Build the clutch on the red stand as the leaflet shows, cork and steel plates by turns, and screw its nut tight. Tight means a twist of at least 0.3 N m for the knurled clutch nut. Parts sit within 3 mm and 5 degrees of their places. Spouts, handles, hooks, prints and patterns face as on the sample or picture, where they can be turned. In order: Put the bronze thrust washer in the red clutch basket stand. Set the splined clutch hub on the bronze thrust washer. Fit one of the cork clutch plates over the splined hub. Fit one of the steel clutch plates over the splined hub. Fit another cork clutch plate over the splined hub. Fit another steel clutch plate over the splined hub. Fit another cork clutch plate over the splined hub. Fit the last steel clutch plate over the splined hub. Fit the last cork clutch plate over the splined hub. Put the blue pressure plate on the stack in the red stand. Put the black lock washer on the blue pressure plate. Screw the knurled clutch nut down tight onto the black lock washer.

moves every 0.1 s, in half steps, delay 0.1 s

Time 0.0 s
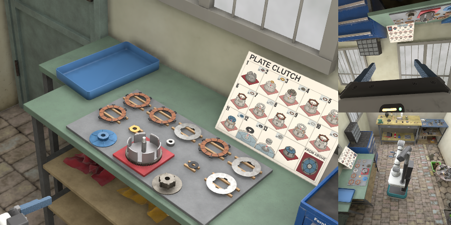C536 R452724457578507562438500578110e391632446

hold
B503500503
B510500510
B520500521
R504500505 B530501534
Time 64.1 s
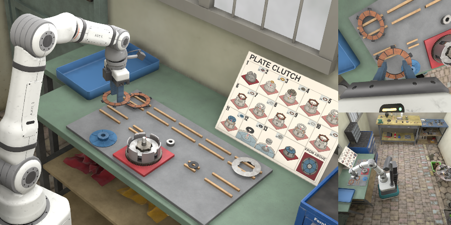C536 R467766631499600501546501411043e418670562

R555494399499510498500
R555496399499510498500
R555498399497510500500
R556500397498510501500
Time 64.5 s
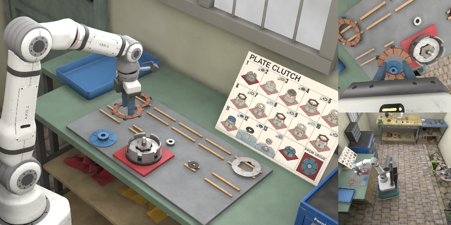C536 R479766611499600500540501408043e417669553

R555500399500510500500
R551508407499510498500
R543516422499508498500
R527530449499506498500
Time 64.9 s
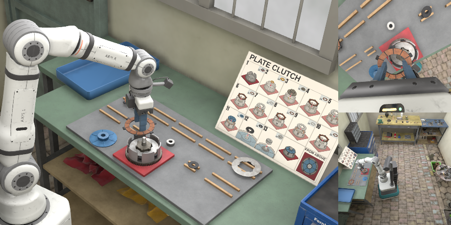C536 R489767592499600501533501406043e418668549

R513540475
R505540493
R502532499498502501500
R500516500
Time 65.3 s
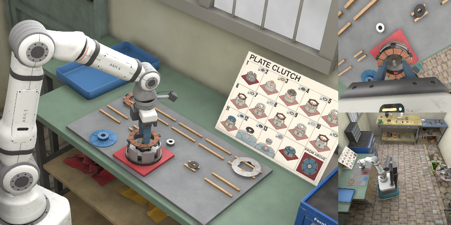C536 R491775589499600500532500405043e421669550

hold
hold
R500500500
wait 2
R500504500
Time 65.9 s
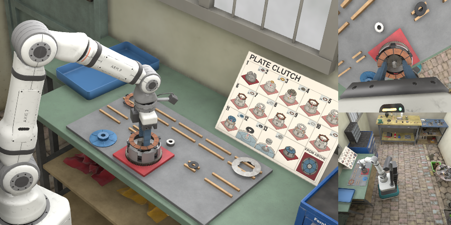C536 R491775589499600500531500405043e422669550

R500508500500498497500
R501514502
R500516500
R500516500
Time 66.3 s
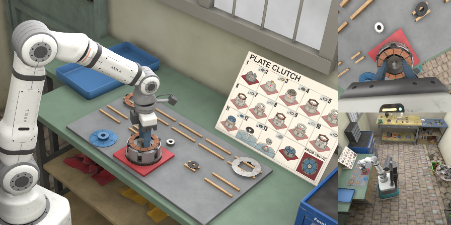C536 R491778589500600500532500405043e422669551

R500512500
hold
hold
hold
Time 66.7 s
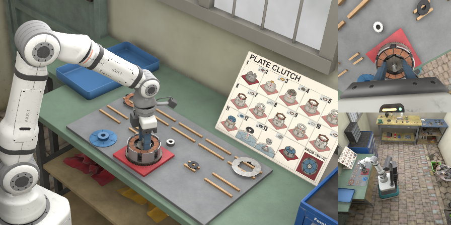C536 R491780589500600500532500405043e423670552

hold
hold
R500500500500500500490
hold
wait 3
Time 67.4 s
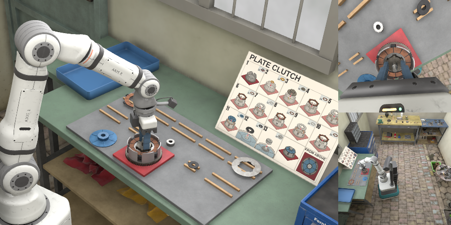C536 R491780589500600500532500405033e423670551

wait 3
R500482500500500500488
R500462500
R502440499
R507430496
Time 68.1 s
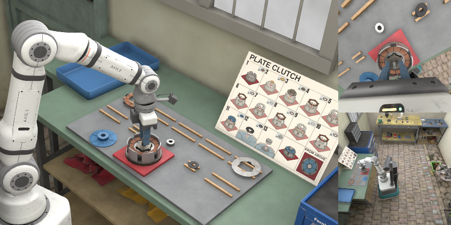C536 R491773589500600500532500405021e420669550

R537438494500504500500
R571458490500506500500
R600484487500508503500
R610500486500508500500
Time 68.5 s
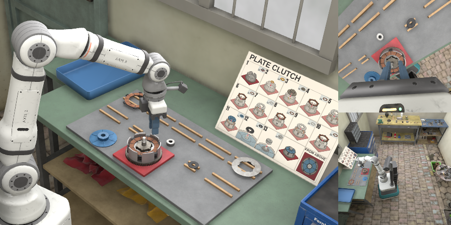C536 R504763588500600500529500404021e426670551

R614508485500510500500
R614510485500510500500
R614510485500508500500
R612510485500508497500
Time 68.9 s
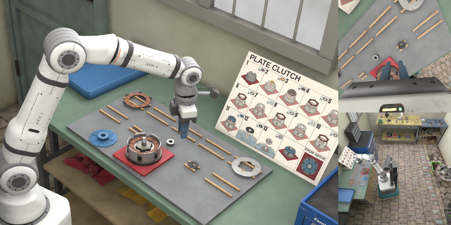C536 R527765585499600500523501403021e445678555

R612508485500508497500
R614508485499510498500
R614510485499510498500
R613510486499510498500
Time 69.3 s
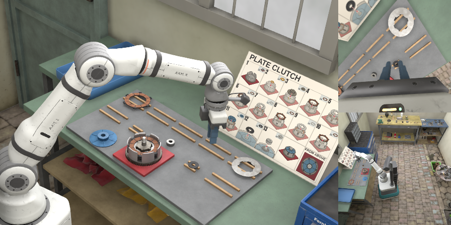C536 R550767582500600500516500401021e463690557

R609514484502508499500
R603522487502508499500
R581538490500510497500
R557550492499510498500
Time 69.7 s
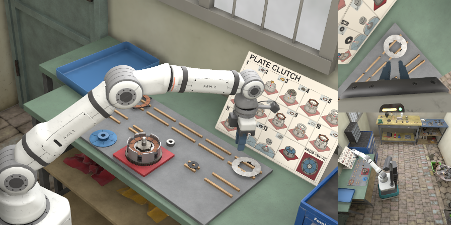C536 R571772579500600500510500400021e481708558

R531556496499508498500
R516554500502506499500
R506544500502504499500
R502536499500504500500
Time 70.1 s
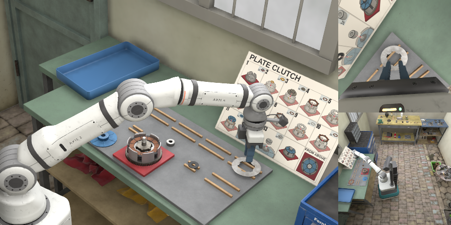C536 R575782579500600501505501400021e485715558

R500522500
hold
hold
hold
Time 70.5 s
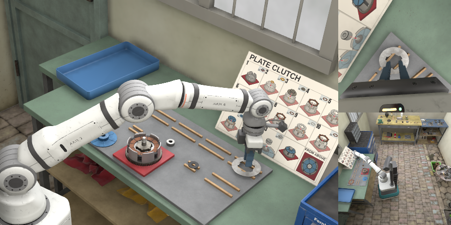C536 R575785579500600500504500400021e485716558

hold
R498510501
R498522504502500499500
R498528504
R500522503
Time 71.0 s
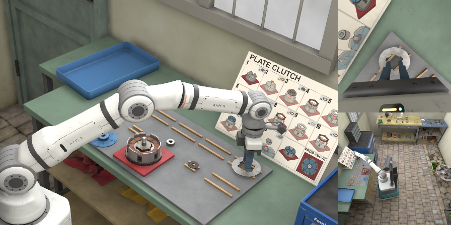C536 R575789580500600501504501400021e485716558

R500512500
hold
R500500500
hold
R500500500500500500510
hold
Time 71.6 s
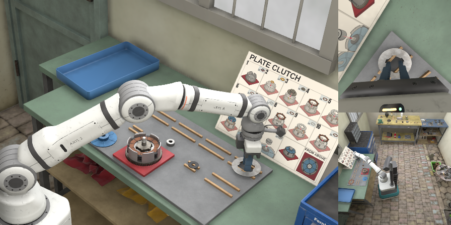C536 R575790580500600501504501400021e486716558

hold
hold
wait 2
R500496500
R500482500
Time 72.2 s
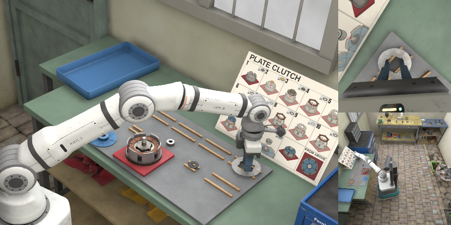C536 R575790580500600501504501400028e486716558

R500462500
R499436498499498498500
R494420500500494500500
R476410503500492500500
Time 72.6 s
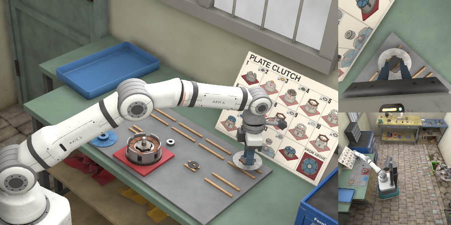C536 R575779580501600500506500400028e484713558

R454416506500492500500
R423436509500492500500
R401466512500490500500
R390486514498490501500
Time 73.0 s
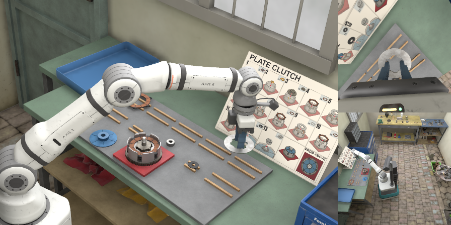C536 R561767581501600501512501401028e471697557

R387494514498492501500
R387496514501492502500
R387496514501492502500
R387496514500492500500
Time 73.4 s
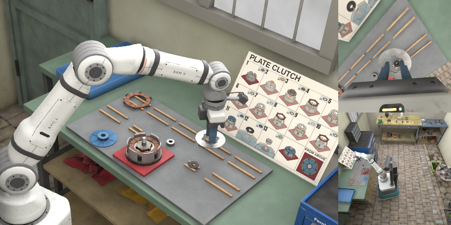C536 R538766584501600501518501402028e452682556

R387498514498492501500
R387498514498490501500
R390498514500490503500
R390498514501492502500
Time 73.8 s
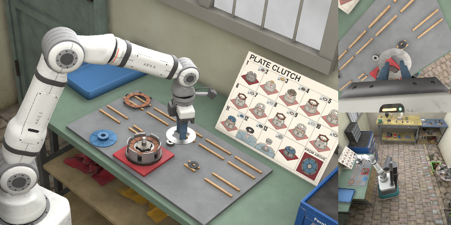C536 R515766586501600500524500403028e435673553

R390498514501492502500
R399506512500492500500
R416518510498494501500
R447530507498496501500
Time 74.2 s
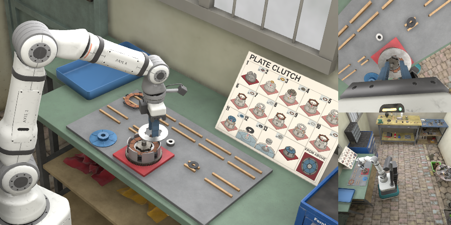C536 R494767589501600500529500404028e420669549

R476538506501496502500
R493538501
R500530500
R500514500
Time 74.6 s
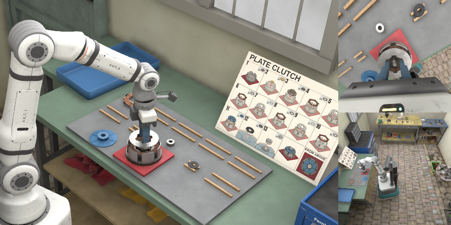C536 R491775589500600501531500405028e421669550

R500504500
hold
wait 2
R500508500500498500500
R500516500
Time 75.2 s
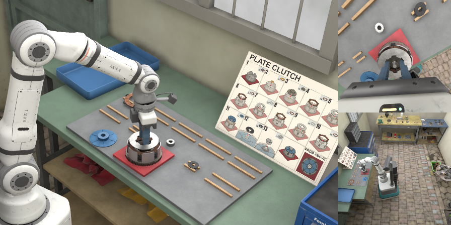C536 R491775589500600501531500405028e421669550

R500520500
R500518500
R500512500
hold
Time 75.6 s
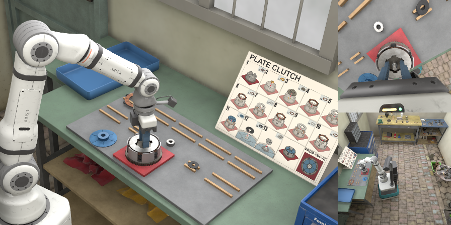C536 R491779589500600501532500405028e423670551

hold
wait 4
R500498500500500500491
hold
hold
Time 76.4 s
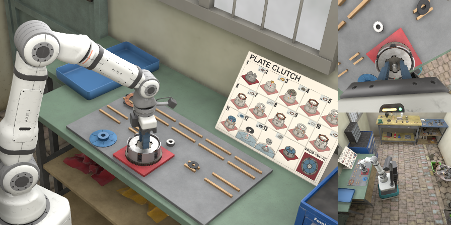C536 R491779589500600501532500405026e423669551

hold
hold
hold
R500484500500500500515
R500466500
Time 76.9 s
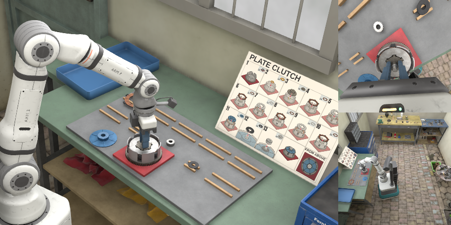C536 R491779589500600500532500405019e423669551

R498442504
R496432514
R494446548
R492472582500498500500
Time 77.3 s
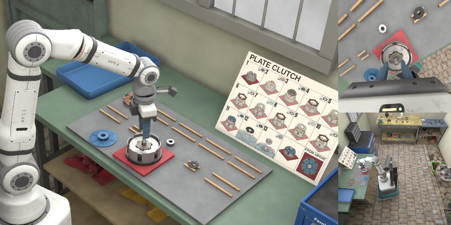C536 R490766593501600501532501405034e418668549

R489496606
R487506610500496500500
R486510611
R487510613500496500500
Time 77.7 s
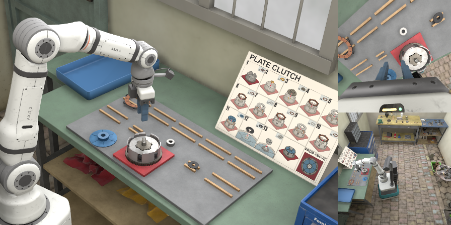C536 R488767615501600500534500406034e423671559

R487508613
R489508611501498502500
R489510611503498500500
R489510611503496500500
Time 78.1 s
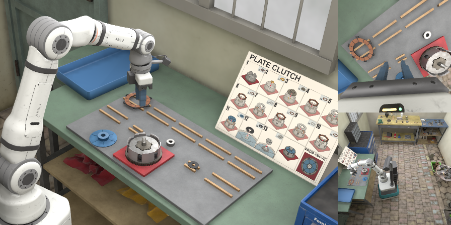C536 R485768638500600500535500406034e429676572

R486510611
R487514607500496500500
R490528594
R492542576500496500500
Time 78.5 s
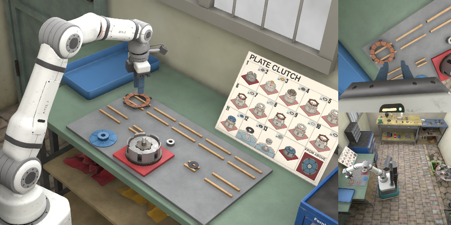C536 R482772659500600500538499407034e433684586

R495552549
R497554527
R499548511503498500500
R500536503
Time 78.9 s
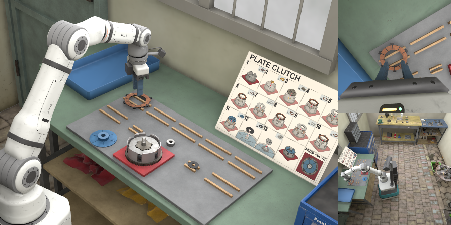C536 R481782667500600500539500408034e436689593

R500520500
hold
hold
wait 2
R500508500500502500500
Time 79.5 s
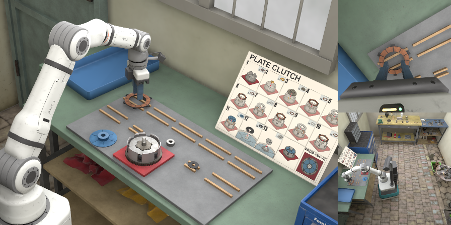C536 R481785667500600500539500408034e436690594

R498516501
R500522503500502500500
R500520503500502500500
R500516500
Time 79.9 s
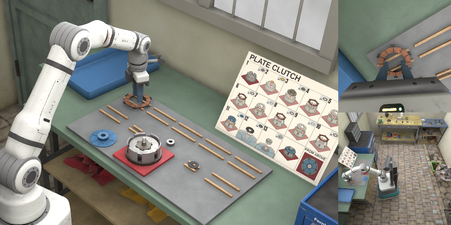C536 R481789667500600500538500408034e437691595

R499512498
R499508498
R500504500
hold
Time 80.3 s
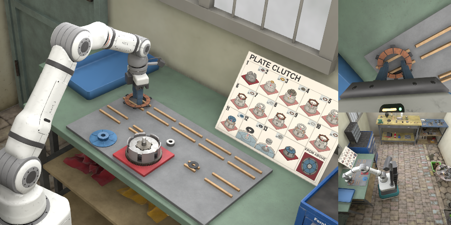C536 R481791667500600500538500407035e437692596

hold
R500500500500500500511
hold
hold
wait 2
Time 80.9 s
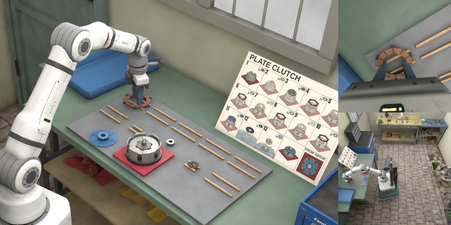C536 R481791667500600500538500407043e437692596

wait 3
R500490500
R500472500
R502446499
R500422497500502500500
R501410483
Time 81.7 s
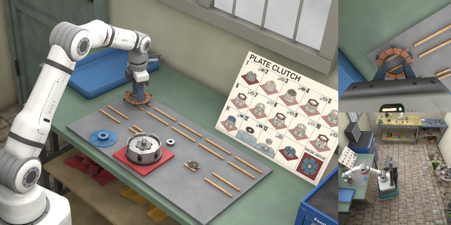C536 R481783667500600500538500407043e435689593

R504408459
R509428428500502500500
R512458402
R513482387500502500500
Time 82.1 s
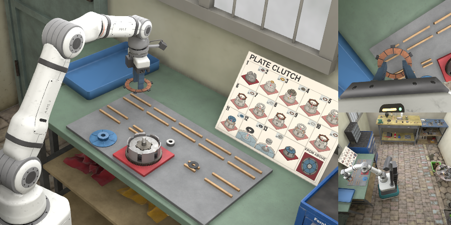C536 R482767657500600500536500407043e431681581

R513492382500502500500
R513496382
R513498382497502500500
R513498382497504500500
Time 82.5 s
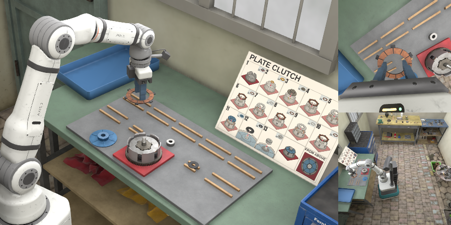C536 R485766633500600501535501406043e427673566

R513498382
R513498382500502500500
R515498383500502500500
R513502387
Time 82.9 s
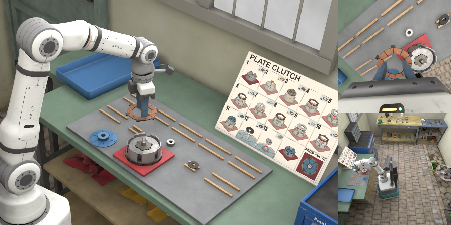C536 R488766609500600501534501406043e421669554

R511508397497502500500
R508522421
R506536455
R504542483
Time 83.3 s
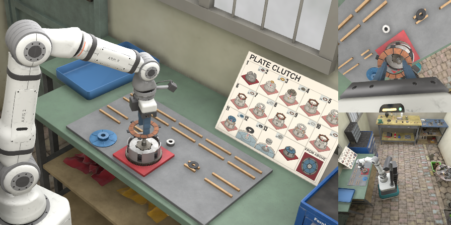C536 R490769590500600500532500405043e419668549

R502536496
R500524500500502500500
R500510500
hold
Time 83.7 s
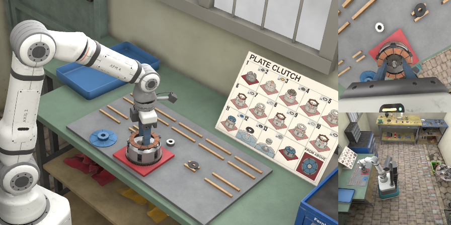C536 R491775589500600500532500405043e421669550

hold
R500500500
hold
hold
hold
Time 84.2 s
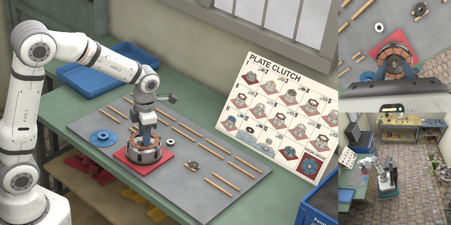C536 R491775589500600500532500405043e421669550

R500504500
R500508500
R500514500
R500516500
R500516500
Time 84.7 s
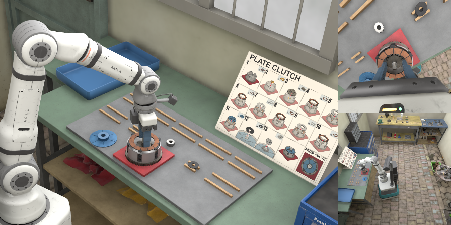C536 R491778589500600500532500405043e423669551

R500512500
hold
hold
hold
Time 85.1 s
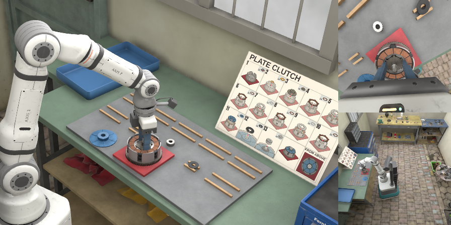C536 R491780589500600500532500405043e423670552

R500498500500498500490
hold
hold
R500500500
hold
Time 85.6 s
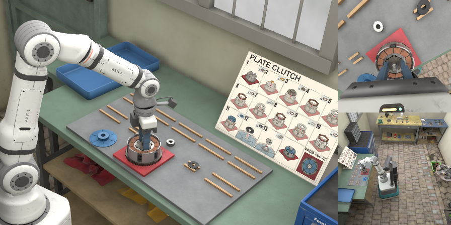C536 R491780589500600500533500405033e423670551

hold
R500484500500500500516
R500466500
R496444501502500499500
R488434505502496499500
